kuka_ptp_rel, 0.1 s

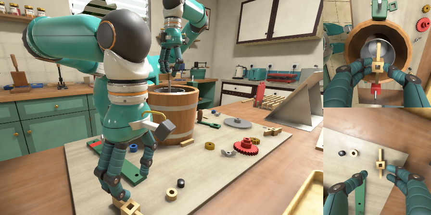R joints 113 71 -89 61 -76 86 -87, 623 -396 95, -1 0 -100, 20 -98 0, 42, tips 0 -30 146, 12 29 147, -12 29 147. L joints 151 32 -92 81 -51 87 68, 425 -88 267, -3 -1 -100, 99 -16 -3, 21, tips 0 21 145, 12 -17 146, -12 -17 147. Torso joints 386. Base. Camera 825 -518 296, -69 67 -28, 69 72 0

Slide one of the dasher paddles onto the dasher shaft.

R: PTP_REL {A1 0.00, A2 -0.06, A3 0.00, A4 -0.09, A5 0.00, A6 0.02, A7 -0.03}
R: GRIP(42.2)
L: PTP_REL {A1 -0.20, A2 0.01, A3 -0.11, A4 0.24, A5 -0.17, A6 -0.30, A7 0.07}
L: GRIP(6.1)
